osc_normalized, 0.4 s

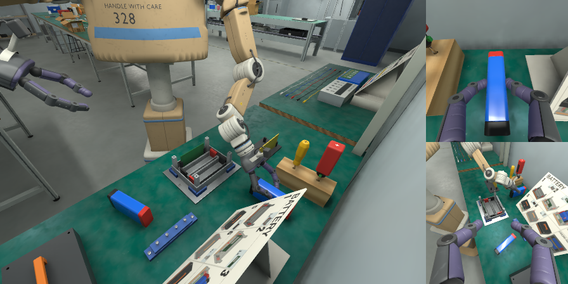R 445 -100 382, -19 74 -64, 97 25 0, 51, tips 0 -34 146, 0 33 147. L 509 379 77, 58 50 -64, 65 -76 0, 28, tips 0 21 146, 0 -23 146. Base. Camera 861 142 578, -77 9 -63, 11 99 2

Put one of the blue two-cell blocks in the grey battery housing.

[-0.001, 0.002, 0.001, 0.000, 0.000, 0.000, 0.19, 0.000, 0.000, 0.000, 0.000, 0.000, 0.000, -0.026, -0.024, 0.310, -0.002, -0.002, -0.292, 0.78, 0.000, 0.000, 0.000, 0.000, 0.000, 0.000, 0.000, 0.000, 0.000]
